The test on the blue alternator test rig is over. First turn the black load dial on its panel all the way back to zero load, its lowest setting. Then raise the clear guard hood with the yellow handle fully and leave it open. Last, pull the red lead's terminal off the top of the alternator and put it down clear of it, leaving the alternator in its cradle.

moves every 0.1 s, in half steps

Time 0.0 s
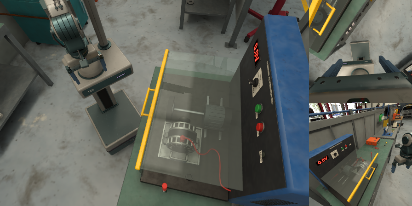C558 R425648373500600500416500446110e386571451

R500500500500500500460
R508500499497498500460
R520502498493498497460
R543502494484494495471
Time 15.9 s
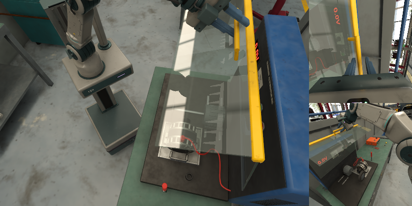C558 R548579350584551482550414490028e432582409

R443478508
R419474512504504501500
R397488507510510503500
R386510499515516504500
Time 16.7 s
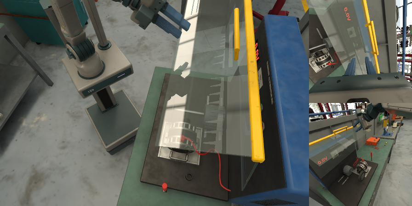C558 R510581350579556476548418468028e404571426

R405556481527526508500
R422566476528528507500
R443572472528528507500
R457576471527528508500
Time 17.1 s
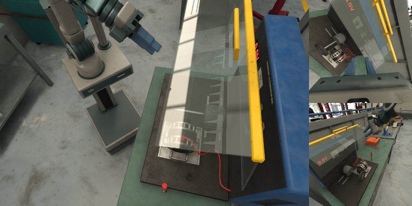C558 R493593345572564473543429445028e398570431

R474582469528528510500
R485586468528530510500
R496588466528530507500
R503590467526528506500
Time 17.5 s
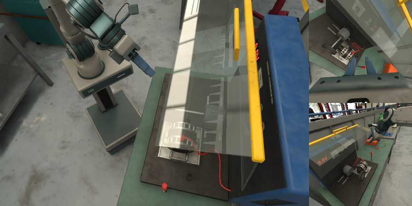C558 R489610339562573472533443425028e400570427

R508590468528528507500
R511592468527528508500
R513592467527530508500
R515594468528530507500e551518456
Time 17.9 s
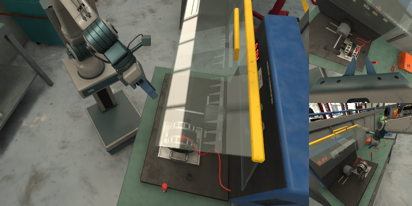C558 R491628333553581475519460410028e408573418

R521598468528530507500e557522454
R529602470526528506500
R537604470525528507500
R544602471525526507500
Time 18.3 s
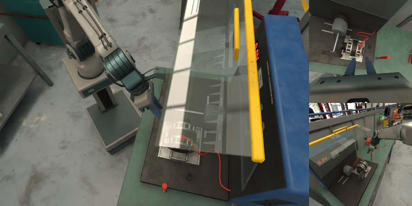C558 R495646328546587481503476403028e420578408

R551602474523524506500
R557600477520522503500
R557594479519522502500
R556584481517520504500
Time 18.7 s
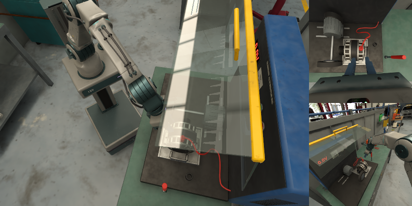C558 R507669322539591488486493401028e434588397

R544564487513514503500
R530542491509508502500
R511518496
R503506500
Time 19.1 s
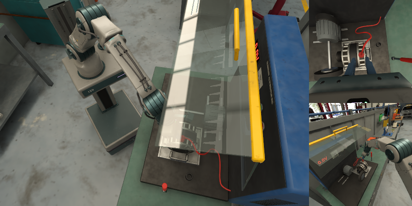C558 R514678320536593492479500402028e441596391

R500500500
hold
hold
R505512497500500500512
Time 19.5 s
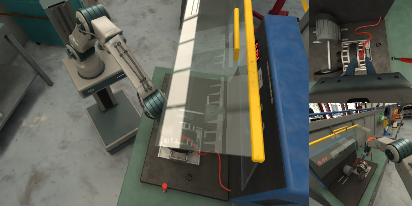C558 R514679320537593492479500402028e441596391

R509524495
R516542492
R519548492e526528487
R519546492
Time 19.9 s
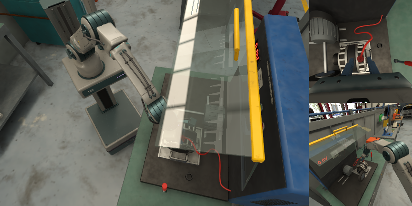C558 R517687318536593492479500402040e445600389

R517534495
R508520499
hold
hold
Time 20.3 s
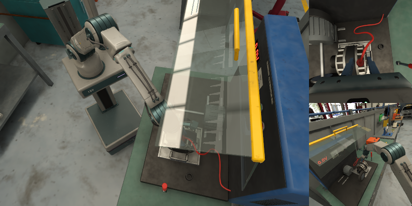C558 R519691318537593492479500402040e447603388

hold
hold
R500500500500500500460
hold
hold
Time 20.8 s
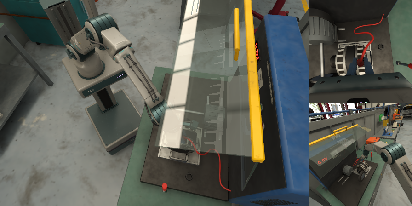C558 R519691318537593492479500402020e447603388

hold
R500492500
R500482500
R498464499
R497446498498502499500
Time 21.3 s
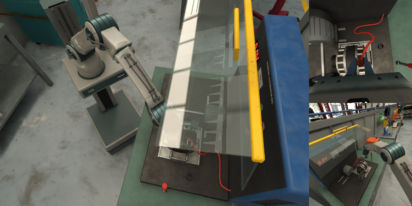C558 R519689318536593493479500402020e447603388

R485446480498504499500
R467468451500508500500
R452488423500512500500
R440502411501514498500
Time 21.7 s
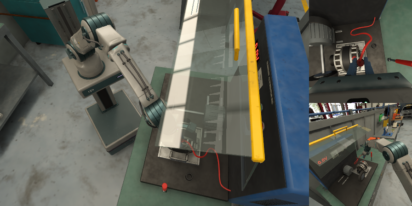C558 R513681310536593490474500403020e444602386

R445524415501514498500
R450550424500512500500
R465576444500510500500
R479590468
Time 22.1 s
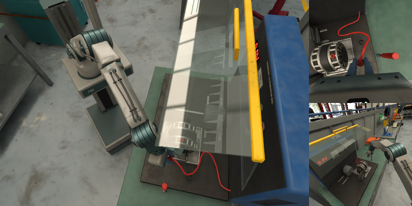C558 R504690295535593488466501406020e442609376

R491598485
R497602495e515540481
R498602499
R502598501
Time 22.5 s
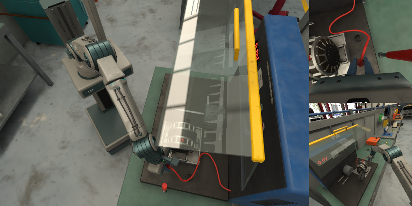C558 R503710293535593488466501406020e444618371

R500584500
R500564500
R500542500
R500530500
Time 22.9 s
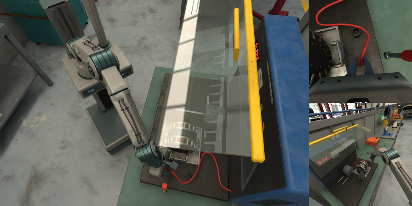C558 R503724293535593488466501406020e445625368

R500520500
hold
hold
hold
hold
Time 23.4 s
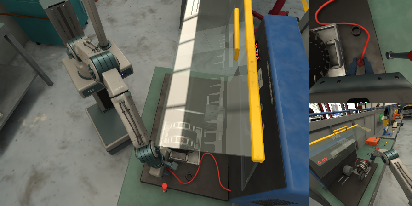C558 R503726293535593488466501406020e446626367

R500500500500500500535
R502496501
R498486503
R491470505
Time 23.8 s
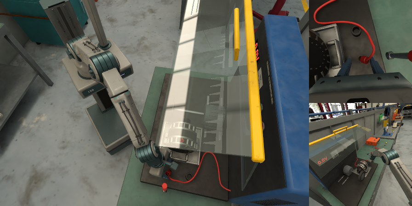C558 R503726293535593488466501406055e445625367

R479446507
R470426509
R461412510
R458404510
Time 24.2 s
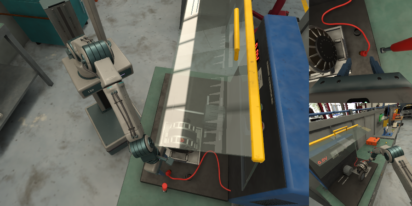C558 R497712295536593487465500406055e441614371

R454398509
R454396509
R454400509e470444535
R458408508e474452533
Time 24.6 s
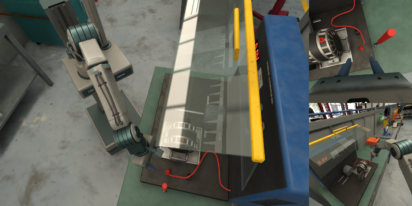C558 R488692297536593487465500406055e433602378

R468430505e480466525
R479454504
R489480501
hold
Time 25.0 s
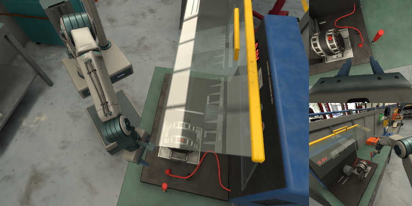C558 R483681298536593487465501406055e430596382

hold
hold
hold
hold
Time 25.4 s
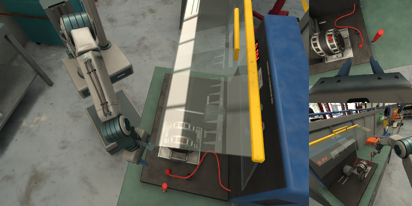C558 R483681297536593488465501406055e430596382

hold
hold
hold
hold
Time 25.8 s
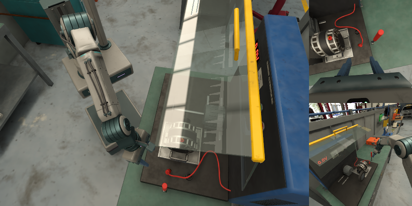C558 R483681297536593488465501406055e430596381

done
